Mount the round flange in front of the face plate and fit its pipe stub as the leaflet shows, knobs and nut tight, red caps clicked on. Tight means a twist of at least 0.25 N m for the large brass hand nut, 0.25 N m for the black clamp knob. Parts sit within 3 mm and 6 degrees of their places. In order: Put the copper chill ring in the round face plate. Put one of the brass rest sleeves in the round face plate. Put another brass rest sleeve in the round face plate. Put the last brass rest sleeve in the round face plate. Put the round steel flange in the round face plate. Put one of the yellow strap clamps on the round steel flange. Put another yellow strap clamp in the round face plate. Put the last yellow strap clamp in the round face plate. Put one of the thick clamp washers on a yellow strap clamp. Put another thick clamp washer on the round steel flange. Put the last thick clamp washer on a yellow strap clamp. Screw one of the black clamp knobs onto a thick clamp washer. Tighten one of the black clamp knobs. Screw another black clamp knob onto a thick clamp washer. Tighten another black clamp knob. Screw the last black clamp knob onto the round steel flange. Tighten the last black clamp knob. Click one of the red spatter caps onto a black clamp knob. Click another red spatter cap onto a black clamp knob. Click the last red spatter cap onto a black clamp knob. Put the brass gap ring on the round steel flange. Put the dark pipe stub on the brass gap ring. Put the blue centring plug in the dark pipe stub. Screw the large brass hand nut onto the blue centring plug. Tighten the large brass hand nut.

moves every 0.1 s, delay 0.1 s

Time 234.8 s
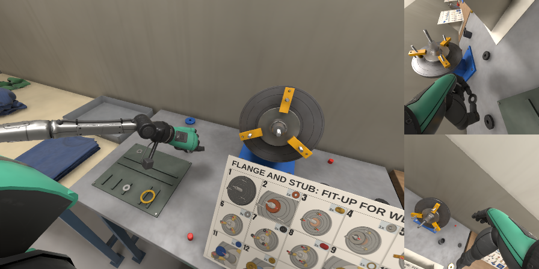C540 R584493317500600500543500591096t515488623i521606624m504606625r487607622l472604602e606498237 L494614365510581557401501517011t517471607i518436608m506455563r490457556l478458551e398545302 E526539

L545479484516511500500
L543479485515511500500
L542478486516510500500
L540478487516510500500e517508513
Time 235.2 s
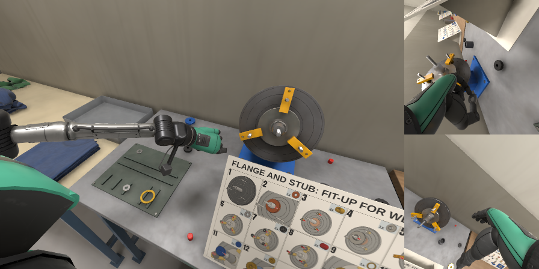C540 R584493317500600500543500591096t515488623i521606624m504606625r487607622l472604602e606498236 L510606359519569570404496529011t517471607i518436608m506455563r490457556l478458551e402548306 E526539

L539478488516511500500e519506514
L538479490515511500500
L537481491514510499500
L532485496512508499500
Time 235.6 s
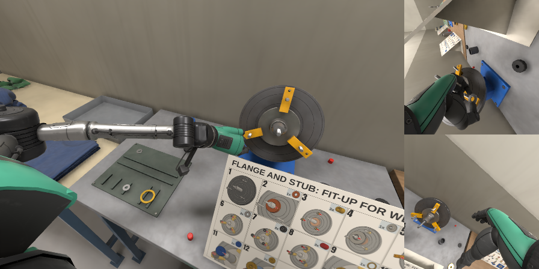C540 R584492317500600500543500591096t515488623i521606624m504606625r487607622l472604602e606497237 L529595355531550581411487543011t517471607i518436608m506455563r490457556l478458551e412552313 E526539

L525490499509506500500
L516496503506504500500
L508501506
L503502505
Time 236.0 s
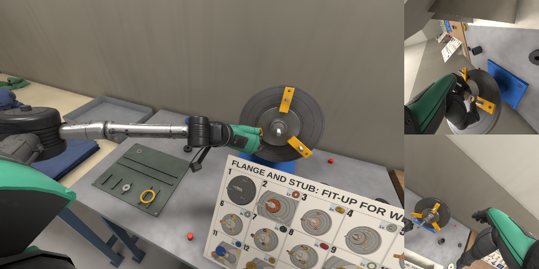C540 R584492317500600500543500591096t515488623i521606624m504606625r487607622l472604602e606497236 L537592356536542583413483547011t517471607i518436608m506455563r490457556l478458551e417554316 E526539

hold
L501500501
hold
hold
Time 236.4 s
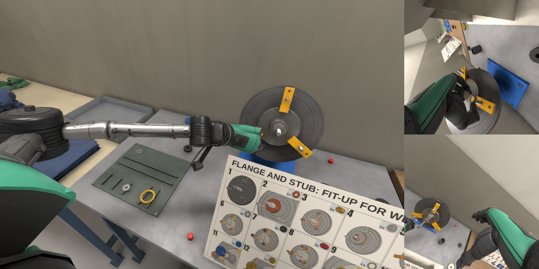C540 R584492317500600500543500591096t515488623i521606624m504606625r487607622l472604602e606497237 L538593356537542583413483547011t517471607i518436608m506455563r490457556l478458551e418554316 E526539

hold
L500500501501501499500
L501500503502501499500
L501501504502500499500
L501501503502500499500
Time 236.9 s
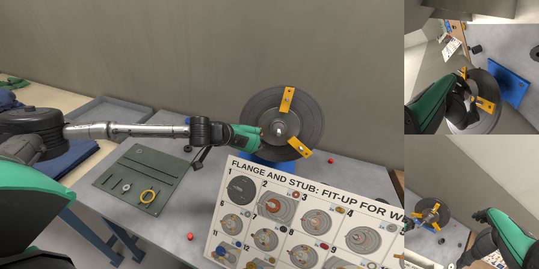C540 R584492317500600500543500591096t515488623i521606624m504606625r487607622l472604602e606497237 L538593357538540583413483547011t517471607i518436608m506455563r490457556l478458551e418555316 E526539

L502501503
L502501504
L502502505
L502502504
